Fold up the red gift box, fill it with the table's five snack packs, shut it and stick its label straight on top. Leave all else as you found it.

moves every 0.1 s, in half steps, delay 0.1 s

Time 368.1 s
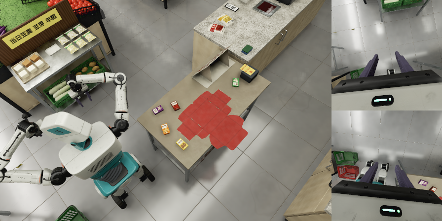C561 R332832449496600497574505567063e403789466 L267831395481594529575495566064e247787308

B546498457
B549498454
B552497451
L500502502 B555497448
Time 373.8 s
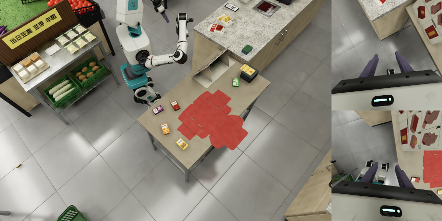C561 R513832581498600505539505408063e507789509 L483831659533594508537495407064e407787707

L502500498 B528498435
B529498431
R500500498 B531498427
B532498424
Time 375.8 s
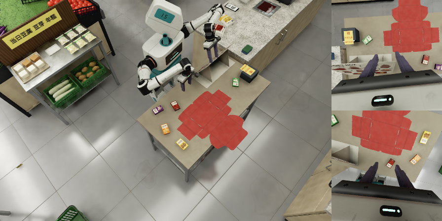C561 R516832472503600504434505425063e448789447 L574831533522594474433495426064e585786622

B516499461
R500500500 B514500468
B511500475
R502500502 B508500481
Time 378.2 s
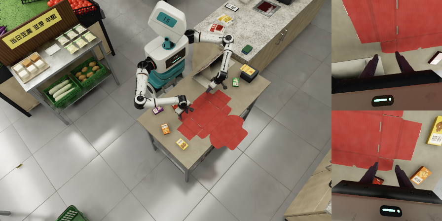C561 R511901450504600504429505430063e435819438 L569900511476595518430495429064e603817570

R500500500
hold
R496522501 L496522501
R490564502 L490564502
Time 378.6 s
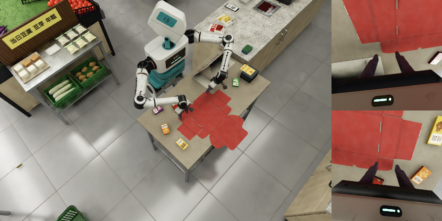C561 R511901450504600503429505430063e435819438 L569900511476596517430495429064e603817570

R488586501 L488584503
R492574500 L492574502
R494544501 L496546501
R498518502 L498520500
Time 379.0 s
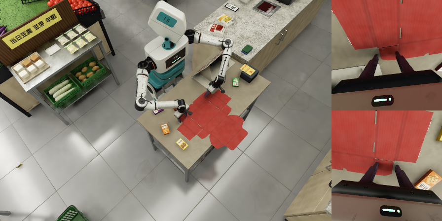C561 R508917450504600504429505430063e435825438 L567916512476595518430495429064e603825568

hold
hold
R506506509 L490506492
R514502515502500500500 L484504485
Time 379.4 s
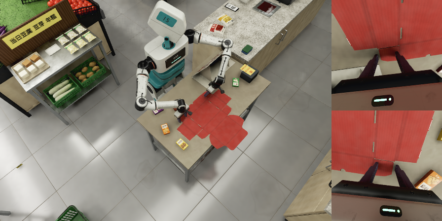C561 R508917450504600503429504430064e436826438 L567916512477596518430496429064e602826568

R514500515 L487500487
R508496506 L493498495
R505492505500500500500 L495492497500500500500
R505488505 L495488495502500500500
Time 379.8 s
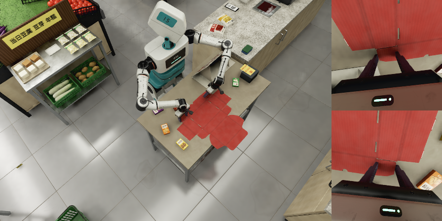C561 R510917452503600503429504430064e437826438 L565916511477596518430496429065e602826566

R505484505497500503500 L495484495503502497500
R507482505495500503500 L495482495503504495500e494480483
R508482506495500505500e520480499 L493480495503504495500
R508480506495498505500e523482501 L492480494505502495500
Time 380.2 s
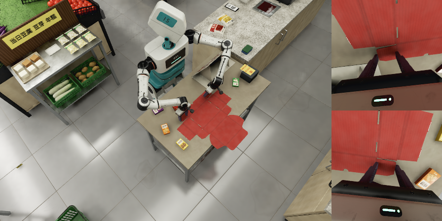C561 R510914452499600499428499430064e440825438 L565913510480596521429501430065e601823563

R508480508493498506500 L492480492507502494500
R509482510494500508500 L490480492506504492500
R510482510492500508500 L490480490506504492500
R510482510493500506500 L490484490507504494500
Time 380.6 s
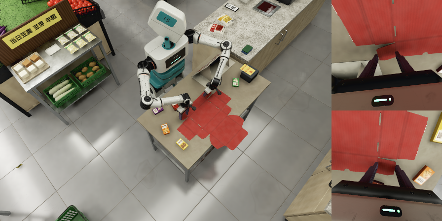C561 R511910453493599493429490430064e446821438 L564909510487595527427510432065e598820558

R505492505503500497500 L497494495498500502500
R497504497513500487496 L505504503487496513495
R487516489518500481500 L513514511482492519500
R481522482518500481488 L520522518482492519488
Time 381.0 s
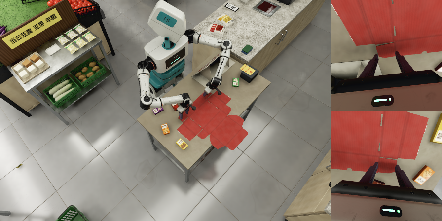C561 R511910453497600496429495430063e445821438 L564909510483596524428504431064e599820559

R484528483516500482500 L518528516483494516500
R489530488513500487487 L512528509487494513500
R500516500510500491500 L498516500492496508500
R510500510505500495493 L486500493495498505492
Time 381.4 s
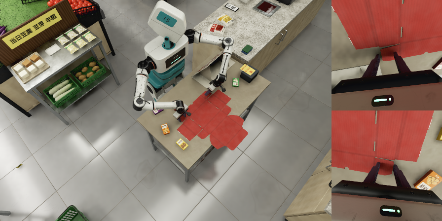C561 R508915450508599508429511430050e432826438 L567914512471595512432489428052e604825572

R511484512502500498500 L484484493
R514470515503498495491 L483470489497500503491
R519462518510498490500 L482462484490496509500
R527460529518500481492 L473458473482492519491
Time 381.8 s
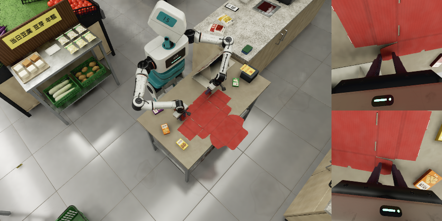C561 R509911450510599509430513430038e430825438 L566910512470595511432487428039e604824574

R535462535523500476500 L468462466479490523500
R530466532520500479495 L471466470482490520496
R534470533515500484500 L467470464487494513500e500500502
R537478537510500491500 L468480458492496508500e495498479
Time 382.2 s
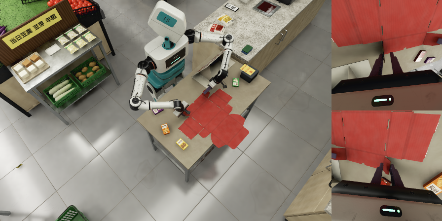C561 R515903457524594523433534434026e425825439 L560902506457590496440468427026e606825580

R540494540 L463494455495498505500e493500463
R542508542e540504495 L460508458
R538522539e542504497 L463522463
R534530533500500498500 L465530465
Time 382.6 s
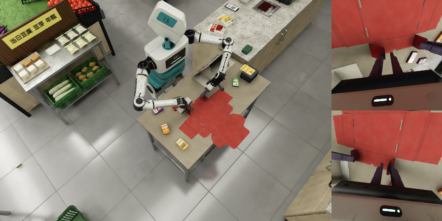C561 R524902466526593526434537435026e432826438 L551901496454589493442464427026e604825572

R527540527 L471540474
R521542520 L481540480
R513538511 L489536488
R505534505 L494528493
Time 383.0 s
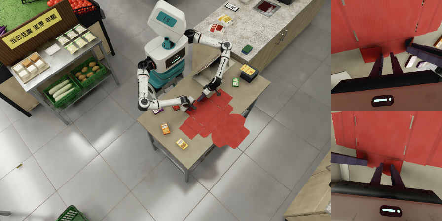C561 R530910472527593526434537435027e440828438 L546910491454589493442464427026e601829564

L497514497
R497500497 L500502500
R489474488 L508476508
R479448478 L521450520
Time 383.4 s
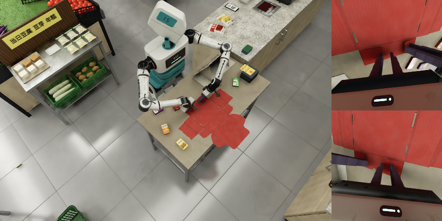C561 R530912471527593526434537435025e441830438 L546911491454589493442464427026e600831563

R466442467 L537444535
R453456457 L546456547
R449478448 L551476552e518480560
R451492448500500502503e450488505 L552490548502500500503
